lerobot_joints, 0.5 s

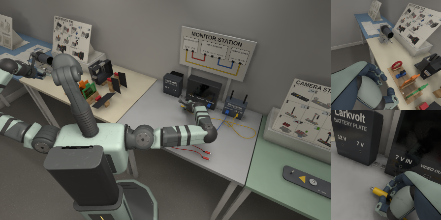R joints 139 92 28 99 29 5 -41, 507 -458 3, 31 47 -83, 83 -55 0, 2, tips 15 27 90, 16 47 91, 6 37 58, -9 34 52. L joints 170 64 50 109 79 -13 29, 472 332 315, 44 -60 -67, -54 -77 33, 11, tips 15 -23 91, 15 -56 92, 5 -37 62, -8 -33 56. Torso joints 621. Base. Camera -449 -289 955, 70 -3 -71, -3 -100 1
{"right_j1.pos": 139.3, "right_j2.pos": 91.7, "right_j3.pos": 27.8, "right_j4.pos": 99.0, "right_j5.pos": 28.6, "right_j6.pos": 5.4, "right_j7.pos": -40.9, "right_grip.pos": 2, "right_thumb_x.pos": 14.5, "right_thumb_y.pos": 27.2, "right_thumb_z.pos": 89.6, "right_index_x.pos": 15.8, "right_index_y.pos": 46.9, "right_index_z.pos": 91.1, "right_middle_x.pos": 5.6, "right_middle_y.pos": 36.6, "right_middle_z.pos": 57.8, "right_ring_x.pos": -8.8, "right_ring_y.pos": 34.3, "right_ring_z.pos": 51.7, "left_j1.pos": 170.0, "left_j2.pos": 64.2, "left_j3.pos": 50.3, "left_j4.pos": 109.5, "left_j5.pos": 79.3, "left_j6.pos": -13.0, "left_j7.pos": 28.8, "left_grip.pos": 14, "left_thumb_x.pos": 14.9, "left_thumb_y.pos": -22.5, "left_thumb_z.pos": 90.7, "left_index_x.pos": 14.8, "left_index_y.pos": -55.7, "left_index_z.pos": 91.5, "left_middle_x.pos": 5.0, "left_middle_y.pos": -36.7, "left_middle_z.pos": 62.3, "left_ring_x.pos": -8.5, "left_ring_y.pos": -33.5, "left_ring_z.pos": 55.8, "t1.pos": 621.3, "forward.pos": 0.0, "left.pos": 0.0, "turn_left.pos": 0.0}

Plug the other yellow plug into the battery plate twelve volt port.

{"right_j1.pos": 142.1, "right_j2.pos": 93.3, "right_j3.pos": 31.9, "right_j4.pos": 99.8, "right_j5.pos": 35.6, "right_j6.pos": 5.7, "right_j7.pos": -41.1, "right_grip.pos": 0, "right_thumb_x.pos": 15.6, "right_thumb_y.pos": 34.7, "right_thumb_z.pos": 86.5, "right_index_x.pos": 17.0, "right_index_y.pos": 40.1, "right_index_z.pos": 87.7, "right_middle_x.pos": 5.6, "right_middle_y.pos": 36.6, "right_middle_z.pos": 55.3, "right_ring_x.pos": -8.8, "right_ring_y.pos": 35.3, "right_ring_z.pos": 48.8, "left_j1.pos": 169.9, "left_j2.pos": 64.2, "left_j3.pos": 50.3, "left_j4.pos": 109.4, "left_j5.pos": 79.3, "left_j6.pos": -13.0, "left_j7.pos": 28.8, "left_grip.pos": 14, "left_thumb_x.pos": 14.9, "left_thumb_y.pos": -22.6, "left_thumb_z.pos": 90.7, "left_index_x.pos": 14.8, "left_index_y.pos": -55.6, "left_index_z.pos": 91.5, "left_middle_x.pos": 5.5, "left_middle_y.pos": -36.2, "left_middle_z.pos": 62.4, "left_ring_x.pos": -8.5, "left_ring_y.pos": -33.5, "left_ring_z.pos": 55.7, "t1.pos": 621.3, "forward.pos": 0.1, "left.pos": -0.1, "turn_left.pos": 0.0}
